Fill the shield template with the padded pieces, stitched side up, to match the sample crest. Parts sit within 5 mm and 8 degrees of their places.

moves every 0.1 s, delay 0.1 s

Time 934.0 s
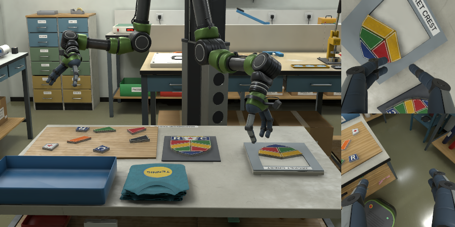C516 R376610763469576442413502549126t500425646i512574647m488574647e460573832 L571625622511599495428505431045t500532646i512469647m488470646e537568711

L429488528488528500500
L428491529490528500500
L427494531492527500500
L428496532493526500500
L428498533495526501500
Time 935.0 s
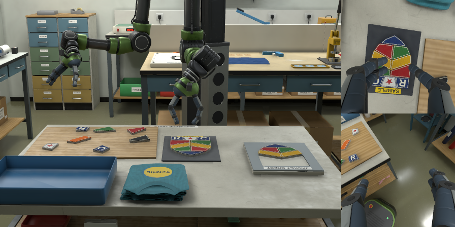C516 R376610763469576442413502549126t500425646i512574647m488574647e460573832 L509620648497595470400497503044t500531646i512470647m488470646e521573748

L431501537501527500500
L431502537502528500500
L432502538503528499500
L433502538504528499500
L433502539504528498500
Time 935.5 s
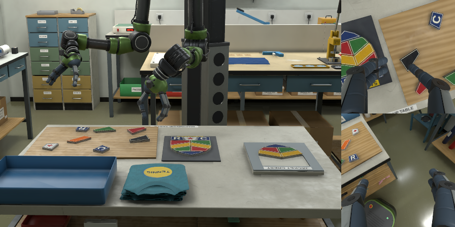C516 R376610763469576442413502549126t500425646i512574647m488574647e460573832 L479621663487596476410499543044t500531646i512470647m488470646e526572752

L433503540505528497500
L433504541506528495500
L434507542506528494500
L436510542507528493500
L442514539507527491500
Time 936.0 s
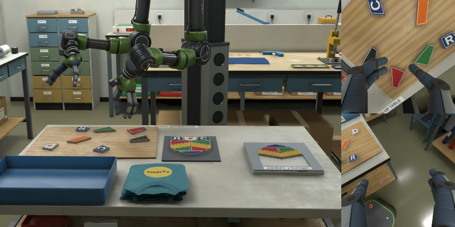C516 R376610763469576442413502549126t500425646i512574647m488574647e460573832 L450623681487598488435500576044t500531646i512470647m488470646e525573742

L453519533507524490500
L466524524506520491500
L480526516504515493500
L490522509503511495500
L496513504
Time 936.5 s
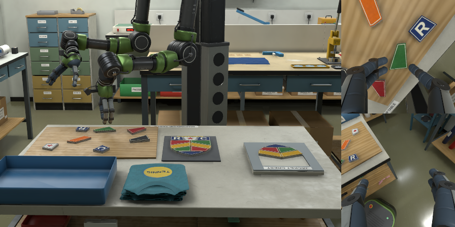C516 R376610763470576442413502549126t500425646i512574647m488574647e460573832 L433632693498600499462500592044t500531646i512470647m488470646e511572729

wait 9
L501500500
hold
hold
hold
L501507501t500506500i500494500m500494500
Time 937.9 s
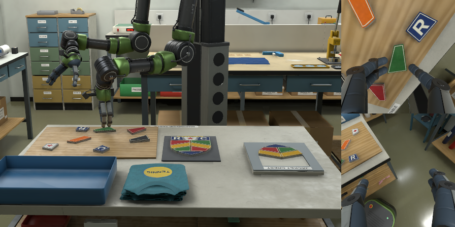C516 R376610763470576442413502549126t500425646i512574647m488574647e460573832 L432635693500600500465500594044t500531646i512470647m488470646e508572728

L502514501500499499500
L502517501
L501515500i500498500
L501510500
L501506500
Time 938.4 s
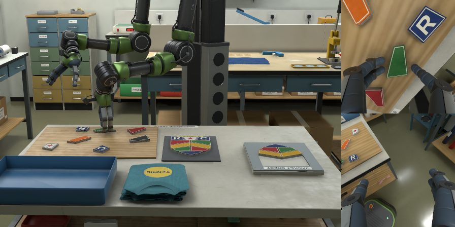C516 R376610763470576442413502549126t500425646i512574647m488574647e460573832 L433640693501600500464500593056t500537646i512464646m488465646e508572727

hold
L501501501
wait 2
Lt500492500i500508500m500508500
Lt500488500i500512500m500512500
Lt500488500i500512500m500512500
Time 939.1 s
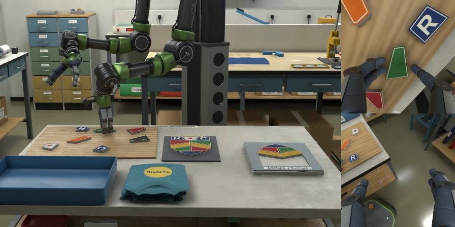C516 R376610763470576442413502549126t500425646i512574647m488574647e460573832 L432641693500600500464500593050t500534646i512467646m488468646e508571727

Lt500495500i500504500m500503500
L502500500t500497499m500502500
Lt500494498i500501499m500504499
hold
Lt500493498i500504499m500507498
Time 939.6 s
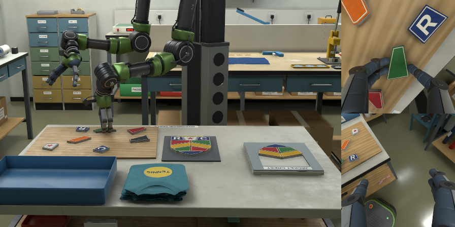C516 R376610763470576442413502549126t500425646i512574647m488574647e460573832 L433641693500600500464500593038t500528645i512474646m488472647e508572727

L501497501
L501492501t500496499i500502500m500506499
L504481498499497502500
L509469493498490505500
L520463484497483509500
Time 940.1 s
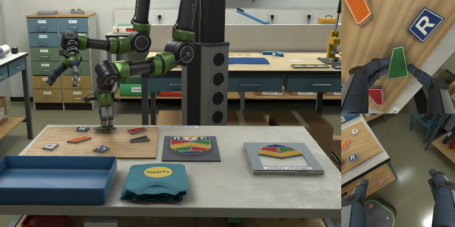C516 R376610763470576442413502549126t500425646i512574647m488574647e460573832 L433637693500600500462500593037t500528645i512474646m488472647e508572728

L532463475495476511500
L545469466494472511500
L555477459494469511500t500495499i500503499m500507498
L562484455494468509500t500494499
L566489454494468508500
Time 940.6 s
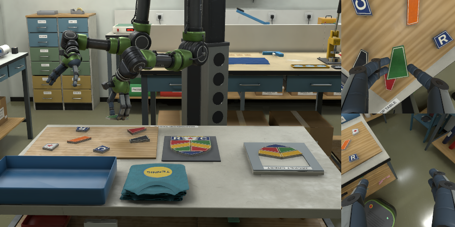C516 R376610763470576442413502549126t500425646i512574647m488574647e460573832 L449624680486598490431497572037t500528645i512475646m488472646e522573738

L568492454494468506500m500507499
L569494455495468504500
L569496456496468503500
L570497457497468502500
L571498457497468502500
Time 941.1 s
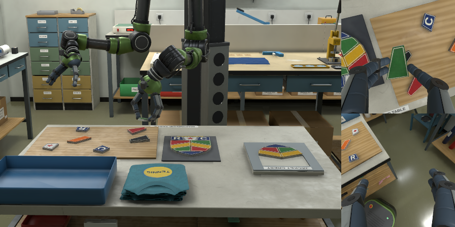C516 R376610763470576442413502549126t500425646i512574647m488574647e460573832 L478621660486596476406494533037t500528645i512475646m488473647e526573750

L572498457498468502500
L572499458499469501500
L572499459499470501500
L573499461500470500500
L574499461501470501500
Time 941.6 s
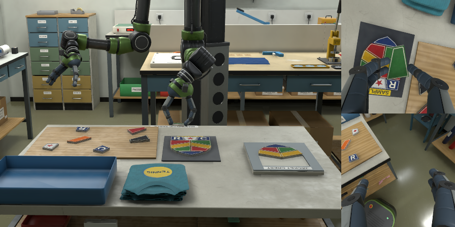C516 R376610763470576442413502549126t500425646i512574647m488574647e460573832 L509620642495595470401491488037t500528645i512475646m488473647e522573747

L574500462503470501500
L575501462504471501500
L575502463505471501500
L576503464506470501500
L575506465508469501500
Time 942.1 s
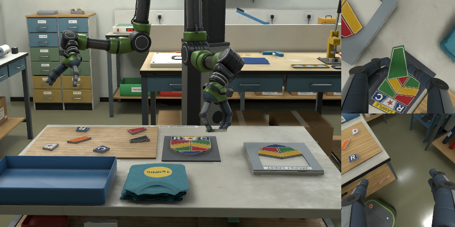C516 R376610763470576442413502549126t500425646i512574647m488574647e460573832 L541621626505597476416490446037t500528645i512475646m488473647e524573732

L574508466510469502500
L570512468513469502500
L565516472514470502500
L554520478515472502500
L542521484514475502500
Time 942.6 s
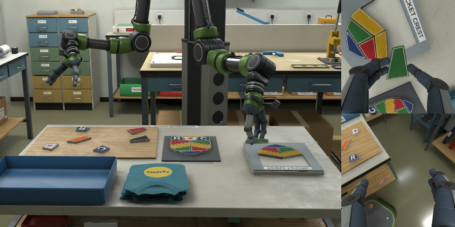C516 R376610763470576442413502549126t500425646i512574647m488574647e460573832 L571626613508600496449501414037t500528645i512475646m488473647e536568710

L527521489513480501500
L515519494510485501500
L507514498507491500500
hold
L501502501t500495499i500502500
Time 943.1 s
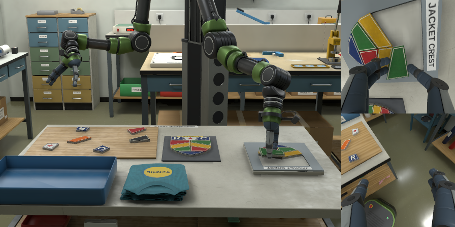C516 R376610763470576442413502549126t500425646i512574647m488574647e460573832 L580635609504599515472515405037t500528645i512475646m488473647e545559694

Lt500496499i500501500m500506498
hold
Lt500496500
Lm500506499
hold
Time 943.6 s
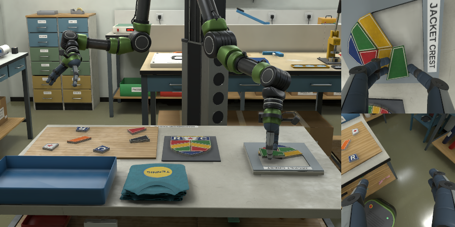C516 R376610763469576442413502549126t500425646i512574647m488574647e460573832 L580635609505599515472516405038t500528645i512475646m488473646e545559693

L500499502
hold
hold
hold
L500499501
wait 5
L500501501499501501500
L499503501498503502500
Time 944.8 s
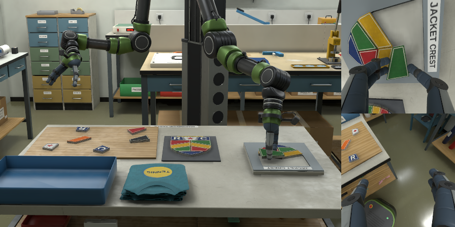C516 R376610763469576442413502549126t500425646i512574647m488574647e460573832 L580635609505599515472516405038t500528646i512475646m488473646e545559693

L499505501
L500506501499502501500
L500505502
L500504502
L500502503
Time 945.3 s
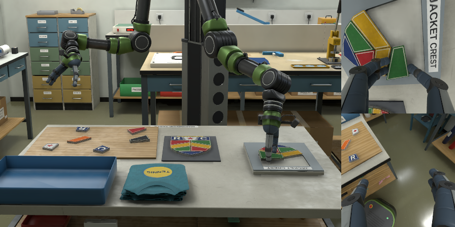C516 R376610763469576442413502549126t500425646i512574647m488574647e460573832 L580637609503599513469513406038t500528646i512475646m488473646e546558693

L500501504
L500500504
L500500504
hold
hold
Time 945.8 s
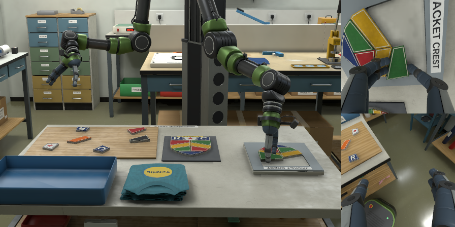C516 R376610763469576442413502549126t500425646i512574647m488574647e460573832 L580638610503599513469513406037t500528646i512475646m488473646e545559694

hold
Lt500494498
Li500502500m500507498
Lt500493498
hold
Lt500495499m500506499
Lt500498500i500501500m500502500
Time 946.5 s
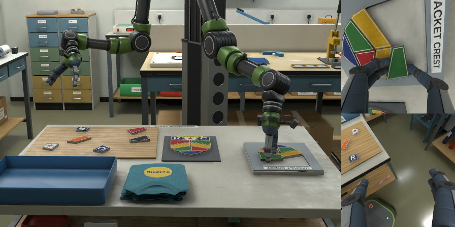C516 R376610763469576442413502549126t500425646i512574647m488574647e460573832 L580638610503599513469514406037t500528645i512475646m488473646e545559694

Lt500501500i500499500m500499500
Lt500502500i500498500m500498500
Lt500503500i500496500m500497500
Lt500504500i500495500m500496500
Lt500504500i500493501m500495500
Li500493501m500495500
Lt500503500i500496500m500498500
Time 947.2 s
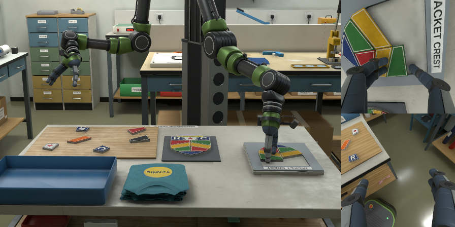C516 R376610763469576442413502549126t500425646i512574647m488574647e460573832 L580638610503599513469514406046t500532645i512470646m488468646e545559694

Lt500503500i500498500
hold
L500494501
L500488501499501500500
L497478502496506499500
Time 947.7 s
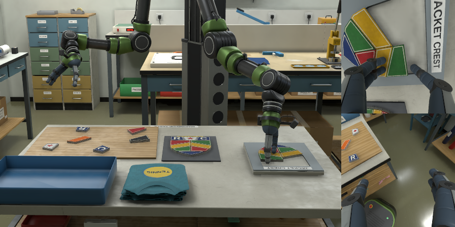C516 R376610763469576442413502549126t500425646i512574647m488574647e460573832 L580638610503599513469513406052t500535645i512466646m488466646e545559694

L492472506491512498500t500499500
L481469512487519497500
L469469518484524497500
L455473526484527497500
L445479532485529496500
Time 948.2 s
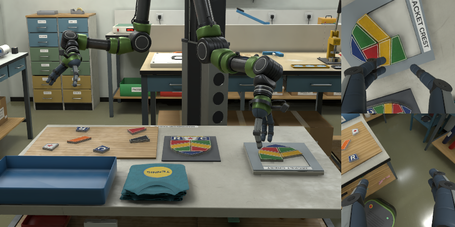C516 R376610763469576442413502549126t500425646i512574647m488574647e460573832 L573626613508600496448501414052t500535645i512466646m488466646e539566705

L437486537487531496500
L432490540489531496500
L430493543491531497500
L429496544493530498500
L429498545496530498500
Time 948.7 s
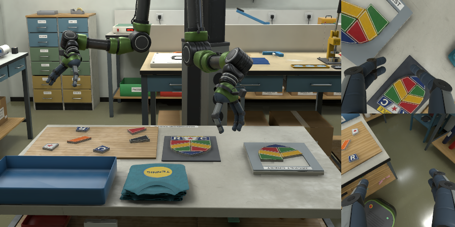C516 R376610763469576442413502549126t500425646i512574647m488574647e460573832 L545620628507596475416492446051t500535645i512466646m488466646e526573730

L430499545498530499500
L431500546499530499500
L432500546500530499500
L432500548502530499500
L433500549504531498500
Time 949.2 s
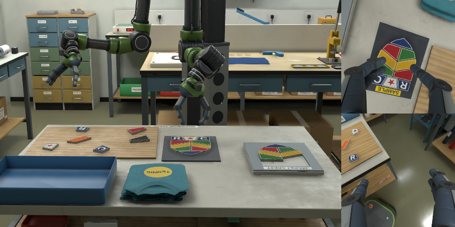C516 R376610763469576442413502549126t500425646i512574647m488574647e460573832 L515620647498595470401494488051t500535645i512466646m488466646e520573750

L434501550505532498500
L435502551506532498500
L437503552507533498500
L439505553508533496500
L444509553509533495500
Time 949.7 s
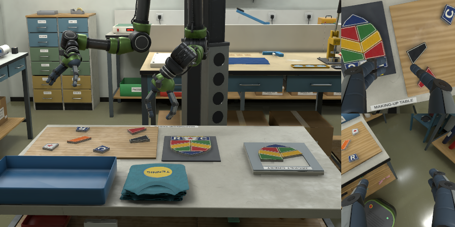C516 R376610763470576442413502549126t500425646i512574647m488574647e460573832 L486621669491598480406498534051t500535645i512466646m488466646e526571758

L448514551510532494500
L457521544510528493500
L466526535509525493500
L478529524507519494500
L487527515505514495500
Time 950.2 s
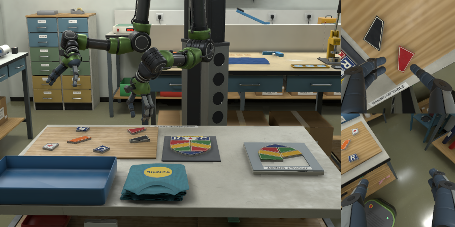C516 R376610763470576442413502549126t500425646i512574647m488574647e460573832 L467628688496600496428500570051t500535645i512466646m488466646e530572750

L495519507503508497500
hold
L500502501
hold
hold
hold
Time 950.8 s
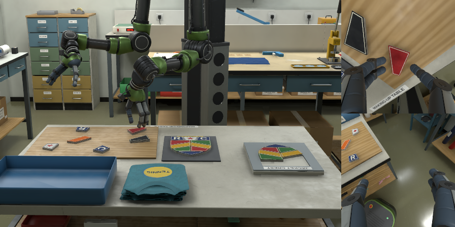C516 R376610763470576442413502549126t500425646i512574647m488574647e460573832 L464635691500600500435500576051t500535645i512466646m488466646e528573746

hold
hold
hold
L502500500
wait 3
L500507501t500502500i500498500m500498500
L500514501
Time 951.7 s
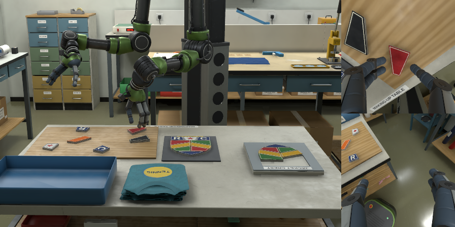C516 R376610763470576442413502549126t500425646i512574647m488574647e460573832 L464635691500600500435500576051t500535645i512466646m488466646e528573746

L500517501t500502500
L501514501500500499500
L501510501
L501506500
L501503500
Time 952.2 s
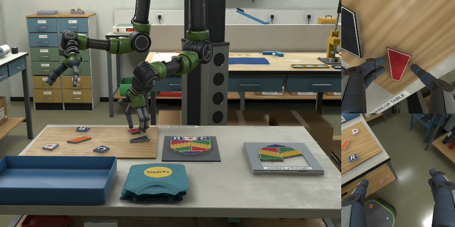C516 R376610763470576442413502549126t500425646i512574647m488574647e460573832 L464641691501600500435500576055t500537645i512465646m488464646e528573745

hold
hold
Lt500492500i500508500m500508500
L501500501t500488500i500512500m500512500
Lt500488500i500512500m500512500
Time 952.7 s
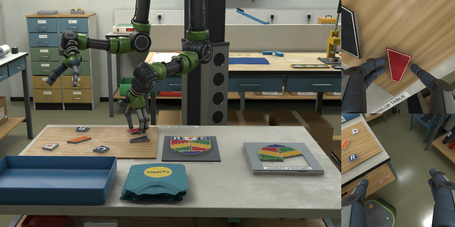C516 R376610763470576442413502549126t500425646i512574647m488574647e460573832 L464641691500600500435500576049t500534645i512468646m488468646e528573745

L502499501t500498500i500501500m500501500
L502495500500500500500t500498499i500502499m500500499
L503488499500499501500t500495498i500504499m500502499
L506475495499493503500
L511466489497486505500t500494499i500506499m500503500
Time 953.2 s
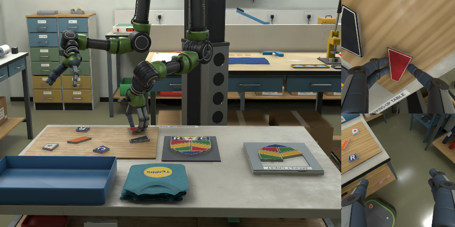C516 R376610763470576442413502549126t500425646i512574647m488574647e460573832 L465639690500600500435500576038t500528645i512472646m488474646e528573745

L521463479495478507500t500496500
L530466469493473508500t500497500i500505499m500502500
L539473460492470507500i500506499
L545480456492468506500t500495499
L551487454492467505500i500506499m500503500
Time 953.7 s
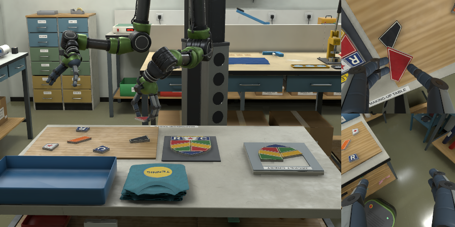C516 R376610763470576442413502549126t500425646i512574647m488574647e460573832 L475625679491599490413497549037t500528645i512472646m488475646e530572754

L555491453493466505500
L559494453493466504500t500494499i500507499m500504499
L562496454494466503500t500493499
L565498455494466502500
L568499456495466502500
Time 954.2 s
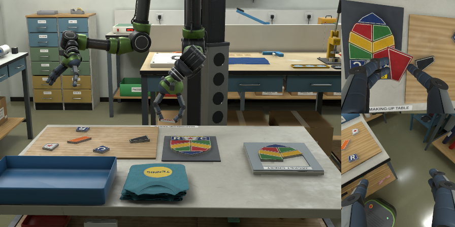C516 R376610763470576442413502549126t500425646i512574647m488574647e460573832 L499621658492597477400492501036t500528645i512473647m488476646e523571757

L570499458496466502500
L572499459496466502500
L573499460497466502500
L574500461498466503500
L574501462499467503500
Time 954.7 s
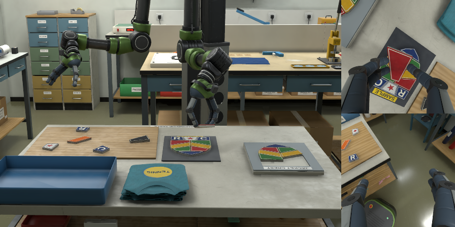C516 R376610763470576442413502549126t500425646i512574647m488574647e460573832 L530621640502595470413487453036t500528646i512473647m488475646e520573749

L575501463500467503500
L575501463502468503500
L575501463503468504500
L575503464505467504500
L575504465506467505500
